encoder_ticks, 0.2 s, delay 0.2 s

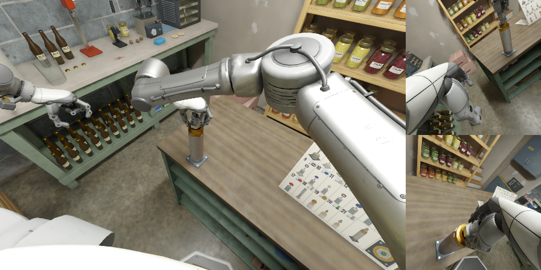R joints 102 -4 -91 75 91 -107 164, 554 180 248, 0 -2 -100, 37 -93 2, 35, tips 14 23 134, 27 74 135, 7 75 136, -12 47 60. L joints -32 86 28 107 109 -56 -30, 434 600 252, -4 -6 -100, -86 50 0, 37, tips 13 -14 128, 16 -88 129, 7 -47 80, -11 -43 71. Torso joints 873. Base. Camera 129 27 708, 62 18 -76, 28 -96 0
3212,2005,1008,2896,3081,831,3912,35,14,23,134,27,74,135,7,75,136,-12,47,60,1684,3026,2363,3267,3289,1409,1712,37,13,-14,128,16,-88,129,7,-47,80,-11,-43,71,873,0,0,2048

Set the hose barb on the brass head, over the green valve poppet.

3227,2082,961,3083,2932,950,3729,49,13,16,134,26,82,135,7,84,136,-11,45,65,1684,3026,2362,3269,3288,1411,1713,37,13,-14,128,16,-88,129,7,-47,80,-11,-44,70,874,0,0,2048
